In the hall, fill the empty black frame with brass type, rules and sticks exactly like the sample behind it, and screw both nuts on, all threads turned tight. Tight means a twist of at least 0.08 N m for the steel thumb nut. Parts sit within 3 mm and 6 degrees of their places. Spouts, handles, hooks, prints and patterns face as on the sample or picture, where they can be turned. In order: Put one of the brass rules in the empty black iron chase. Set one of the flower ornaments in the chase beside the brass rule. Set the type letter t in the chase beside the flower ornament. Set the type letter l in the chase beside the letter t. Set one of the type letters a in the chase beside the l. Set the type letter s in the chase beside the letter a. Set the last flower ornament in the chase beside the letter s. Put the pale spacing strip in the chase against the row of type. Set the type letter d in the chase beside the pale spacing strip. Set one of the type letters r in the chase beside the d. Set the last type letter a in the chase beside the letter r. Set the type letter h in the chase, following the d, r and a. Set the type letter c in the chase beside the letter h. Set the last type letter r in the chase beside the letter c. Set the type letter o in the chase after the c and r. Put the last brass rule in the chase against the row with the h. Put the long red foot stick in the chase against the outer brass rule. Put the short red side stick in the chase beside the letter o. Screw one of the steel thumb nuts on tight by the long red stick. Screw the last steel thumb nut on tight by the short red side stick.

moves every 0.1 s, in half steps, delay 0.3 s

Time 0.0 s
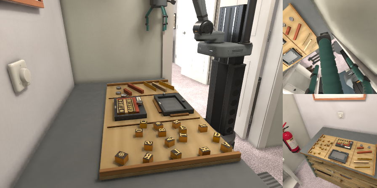C522 R528512556500600499469501595128e584442573

hold
B500502499
B501509495
B503518491
B505527486
B505535482
B506542478
B507549475
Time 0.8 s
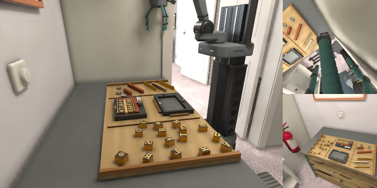C522 R527511553500600499472501596128e584442568

B505556472
B505561469
B505564467
B502567465
B501569465
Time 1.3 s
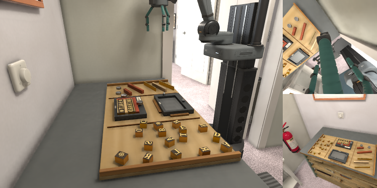C522 R527511537500600499481501598128e585442547

B500570465
B497569465
B495567466
B494563467
B493558470
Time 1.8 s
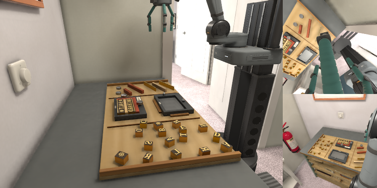C522 R529512517500600499495501600128e587442519

B492553473
B492547476
B493540479
B494532483
B494523487
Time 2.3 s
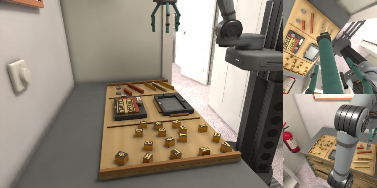C522 R532512501500600499506501600128e590442496

B496514492
B499506497
hold
hold
hold
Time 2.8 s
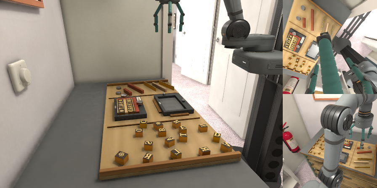C522 R534511495500600499510501600128e592442488

hold
hold
hold
hold
R500506500500500500460
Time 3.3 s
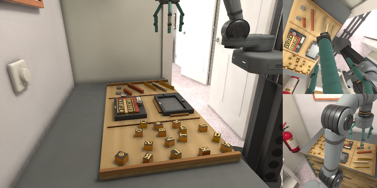C522 R533512495500600499510501600128e592442488

R501516503500500500460
R499538509500498500460
R501562514500496500460
R501586519500496500460
R500598521500494500460
R500604523500494500460
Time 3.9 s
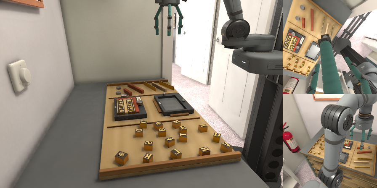C522 R533518496500600499509501600110e591443488

R500606523502494501460
R500606523501496503460
R500604523499496502460
R501604526500494500465
R499602525502494501500
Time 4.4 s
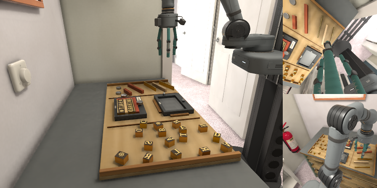C522 R533545502501600500504500600065e583446491

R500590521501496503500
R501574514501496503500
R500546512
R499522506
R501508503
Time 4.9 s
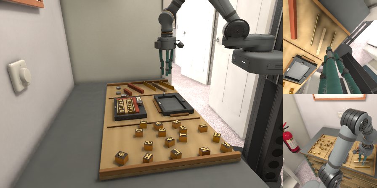C522 R533572508501600500500500600026e570455498

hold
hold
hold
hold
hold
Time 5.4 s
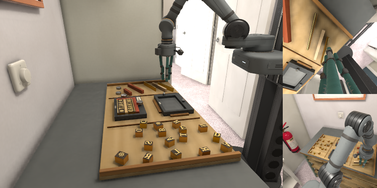C522 R534577510500600500499500600026e568457499

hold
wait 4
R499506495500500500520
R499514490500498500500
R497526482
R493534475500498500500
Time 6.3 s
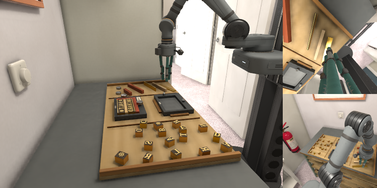C522 R533577509500600500499500600026e568457499

R495530476500498500500
R496518486
R500508496499498502500
hold
hold
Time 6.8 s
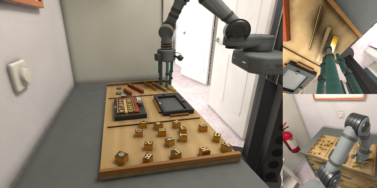C522 R532584504500600500498500600046e564461496

hold
R500504500
R500508500500498500500
R500510500
R500510500500498500500
R500508500
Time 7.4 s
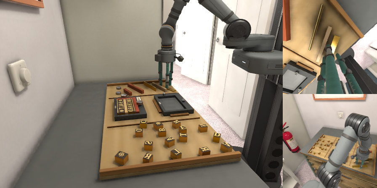C522 R533585504500600500497500600046e563461497

R500506500
hold
hold
R500500500500500500484
hold
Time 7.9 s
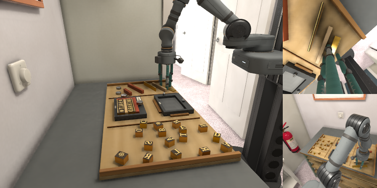C522 R533587504500600500495500600046e562463497

hold
hold
hold
hold
hold
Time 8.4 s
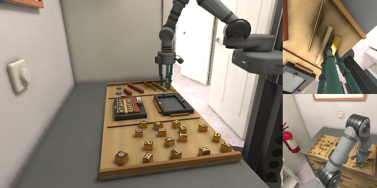C522 R533587504500600500495500600036e562463497

hold
R500490500
R499474497500498500500
R491448488500490500500
R481430473500480500500
R463436448501460498500
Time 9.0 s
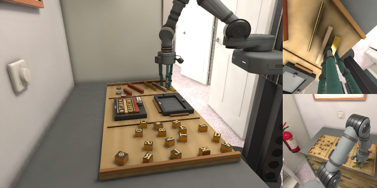C522 R533586504500600500495500600035e563461496

R447456425501442498500
R435480409500432500500
R432498402499426502500
R431510400499424502500
R432520402499426502500
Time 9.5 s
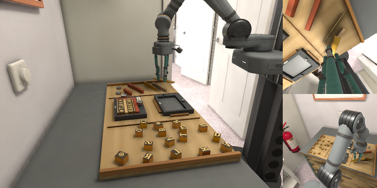C522 R524571491501600500461500592035e565458486

R441528415499434502500
R452532431499446502500
R470524457498466503500
R484514479498484503500
R494510494499494502500
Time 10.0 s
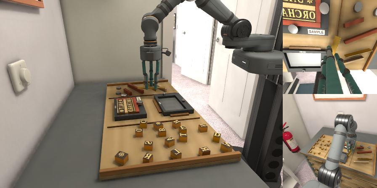C522 R507576465501600501412501548035e554471473

R497512501
R499512502
R500508500
R502506501
hold
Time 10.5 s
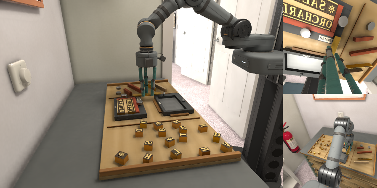C522 R504581461500600500407500537035e552475471

hold
hold
R500500500500500500510
R500500500500500500507
hold
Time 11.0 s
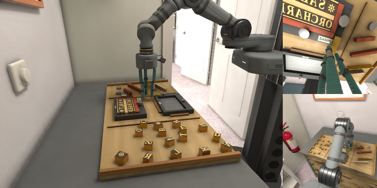C522 R504582461500600500407500537035e552475471

hold
R500492500
R500480500498498499500
R499474502494490499500
R498478508488478500500
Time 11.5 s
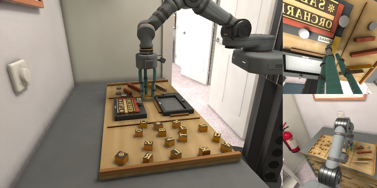C522 R504582461500600500407500537043e552475471

R499488513481464501500
R500496516474450501500
R500498516468442502500
R499502518465438508500
R497502517463438511500
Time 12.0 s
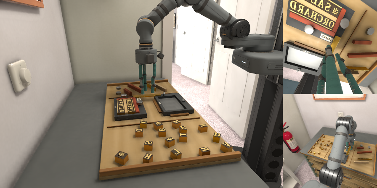C522 R504577463501599490401502517043e552472480

R499502518464440514500
R498502515465446517500
R499502513468452519500
R498502511477464516500
R499500506487480511500
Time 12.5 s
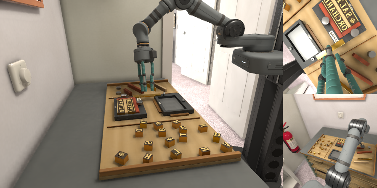C522 R503577467506592461408490462043e548478499

R500500500494490503500
hold
hold
hold
R500508496
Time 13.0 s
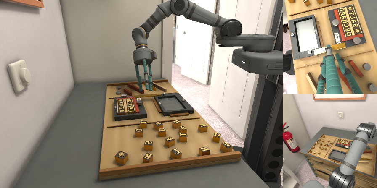C522 R503577469508586449421474445043e546482505

R502516489
R502524485
R503526483499500502500
R502524485
R502518489
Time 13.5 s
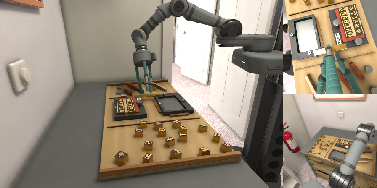C522 R503580467508586449421475445043e545483504

R500512493
R500508496
hold
hold
R500500500500500500486
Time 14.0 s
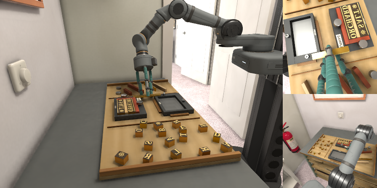C522 R503585465508585448421474445043e544485502

hold
hold
hold
hold
hold
hold
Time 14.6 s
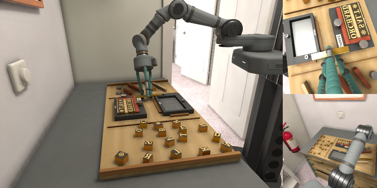C522 R503585464508585448421474445035e544485502

hold
R500498500499506497500
R502494501501514491500
R502484501498530480500
R503474499496548467500
